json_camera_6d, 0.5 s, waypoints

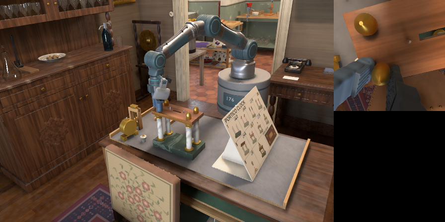R -37 -11 1258, 7 89 46, 40 40 -83, 24. Base. Camera 796, -6 -89 -45
{"arm": {"position": [-0.037, -0.011, 1.258], "rotation": [0.916, -0.235, 0.324, 0.395, 0.397, -0.828], "gripper": 0.024}, "base": [0.000, 0.000, 0.000]}

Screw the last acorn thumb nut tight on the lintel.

{"arm": {"position": [-0.049, -0.011, 1.260], "rotation": [0.742, 0.260, -0.618, -0.667, 0.376, -0.643], "gripper": 0.013}, "base": [0.000, 0.000, 0.000]}
